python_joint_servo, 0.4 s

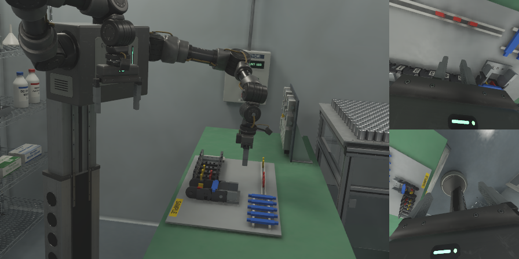R joints 131 41 -110 135 -74 27 -158, 390 -260 408, 1 0 -100, -33 -94 0, 110. L joints 80 51 -105 96 -68 -8 -18, 482 390 104, -1 0 -100, 46 -89 0, 30. Torso joints 930. Base. Camera 1267 -1162 687, -54 80 -26, 82 57 6
right.servo_j([2.292, 0.719, -1.917, 2.356, -1.292, 0.472, -2.762])
right.gripper.move(0.110)
left.servo_j([1.395, 0.892, -1.837, 1.679, -1.182, -0.146, -0.321])
left.gripper.move(0.030)
torso.move(0.930)
base.move(0.000, 0.000, 0.000)

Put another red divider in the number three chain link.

right.servo_j([2.289, 0.720, -1.918, 2.360, -1.290, 0.468, -2.758])
left.servo_j([1.367, 0.694, -1.883, 1.200, -1.106, 0.007, -0.569])
torso.move(0.931)
